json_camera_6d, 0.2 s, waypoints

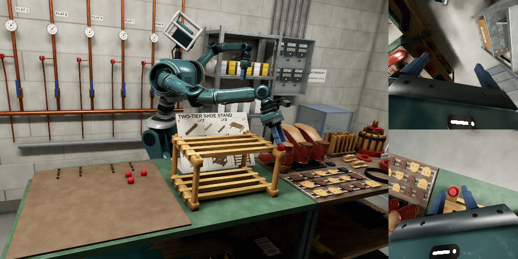R 352 44 1086, 33 94 -4, -61 18 -77, 40. L 341 -360 1860, -7 96 28, 33 -25 91, 110. Base. Camera 578, 7 -96 -28
{"right": {"position": [0.352, 0.044, 1.086], "rotation": [0.718, -0.281, -0.637, -0.612, 0.181, -0.770], "gripper": 0.040}, "left": {"position": [0.341, -0.360, 1.860], "rotation": [-0.942, -0.156, 0.297, 0.328, -0.248, 0.912], "gripper": 0.110}, "base": [0.000, 0.000, 0.000]}

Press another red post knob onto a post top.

{"right": {"position": [0.316, 0.017, 1.085], "rotation": [0.705, -0.257, -0.661, -0.639, 0.175, -0.749], "gripper": 0.040}, "left": {"position": [0.340, -0.360, 1.860], "rotation": [-0.942, -0.156, 0.297, 0.328, -0.247, 0.912], "gripper": 0.110}, "base": [0.000, 0.000, 0.000]}
